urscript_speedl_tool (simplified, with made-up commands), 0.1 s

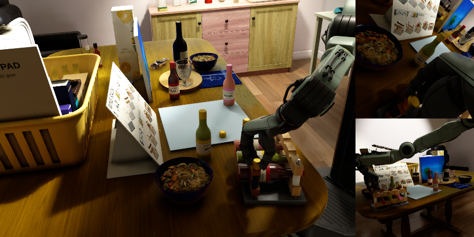R 182 526 711, 0 100 0, -52 0 85, 15, tips 16 39 148, 32 73 150, 7 73 149, -14 52 67. Base. Camera 666, -3 47 88, 100 6 0

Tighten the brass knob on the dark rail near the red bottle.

speedl(in_tool([0.000, 0.000, 0.000, 0.00, 0.00, 0.00]), a=5)
rq_move(255)
set_thumb([-0.055, -0.150, 0.071])
set_index([0.016, 0.077, 0.028])
set_middle([0.003, 0.074, 0.037])
set_ring([0.000, 0.000, 0.000])
set_base([0.000, 0.000, 0.00])
